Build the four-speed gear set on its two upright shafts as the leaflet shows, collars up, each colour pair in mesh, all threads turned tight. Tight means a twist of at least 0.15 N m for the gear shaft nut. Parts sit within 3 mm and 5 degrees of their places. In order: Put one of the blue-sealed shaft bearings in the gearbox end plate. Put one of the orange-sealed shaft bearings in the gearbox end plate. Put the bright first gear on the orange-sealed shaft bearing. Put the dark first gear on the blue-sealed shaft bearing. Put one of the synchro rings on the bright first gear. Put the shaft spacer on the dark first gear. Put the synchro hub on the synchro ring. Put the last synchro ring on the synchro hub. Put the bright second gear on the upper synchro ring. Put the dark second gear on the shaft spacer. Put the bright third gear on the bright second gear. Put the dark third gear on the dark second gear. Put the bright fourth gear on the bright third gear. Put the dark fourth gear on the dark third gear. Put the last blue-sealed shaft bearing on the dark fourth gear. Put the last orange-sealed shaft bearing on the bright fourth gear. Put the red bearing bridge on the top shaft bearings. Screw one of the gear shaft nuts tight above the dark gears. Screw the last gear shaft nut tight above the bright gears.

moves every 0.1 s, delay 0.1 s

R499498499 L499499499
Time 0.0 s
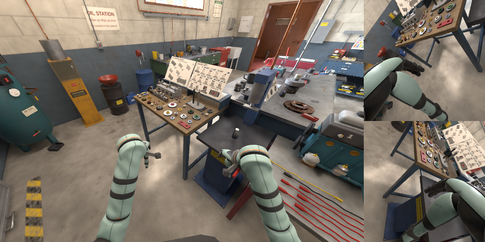C538 R546619325500600500486500599080t513490603i518589604m503590605e576625255 L459617335500600500514500401080t513510603i518411604m503411605e446620258 E492536

R499501499 L499501499e494502502
R500507499e502508500 L500507499e484508505
R500515499e502516501 L500515499e478515507
R499521499e502521501 L499521499e476520508
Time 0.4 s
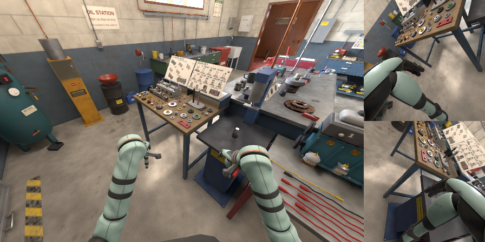C538 R546620324500600500486500599080t513490603i518589604m503590605e577625254 L459618334499600500514500401080t513510603i518411604m503411605e440620258 E492536

R499525500e504522499 L499525500e474521507
R499523499500500500500e504521500 L499523500e478519507
R500519498e502521502 L500519499e484518507
R500518499e502521502 L500518498e486518508
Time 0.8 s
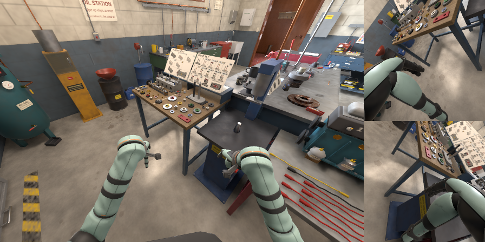C540 R546620320500600499486501599080t513490603i518589604m503590605e579624250 L460619330499600500514500401080t513510603i518411604m503411605e431619258 E492536

R500518499e502521504 L500518498e487518508
R500519499e502521503 L499518499e485517509
R500519499e503521503 L499518499e483516510
R500517499e504520505 L499517499e486516510
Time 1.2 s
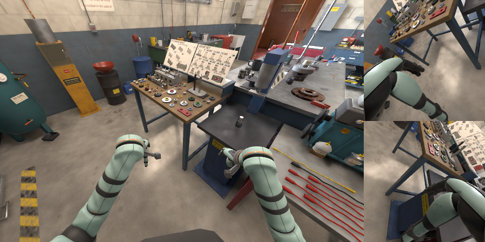C542 R547619316500600499486501599080t513490603i518589604m503590605e581623247 L460617326499600500514500401080t513510603i518411604m503411605e424616257 E492536

R500513499e501520508 L500513499e491517511
R499506499e485521507 L500506499e498514509
Re481513503 L500500499
R500498499
